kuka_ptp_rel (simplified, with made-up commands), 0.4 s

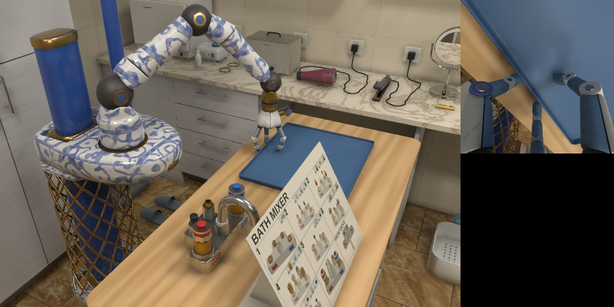R joints -62 52 -20 90 24 43 90, 406 381 21, -1 -1 -100, 51 -86 0, 60, tips 0 -38 147, 33 19 147, -33 19 146. Torso joints 589. Base. Camera 963 -870 810, -43 74 -52, 87 49 -2

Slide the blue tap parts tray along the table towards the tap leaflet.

PTP_REL {A1 3.06, A2 2.79, A3 -0.10, A4 -6.15, A5 -0.47, A6 3.25, A7 -1.05}
GRIP(59.1)
SET_thumb({thumb_x 0.0, thumb_y 1.4, thumb_z 0.1})
SET_middle({middle_x 0.6, middle_y -0.2, middle_z 1.1})
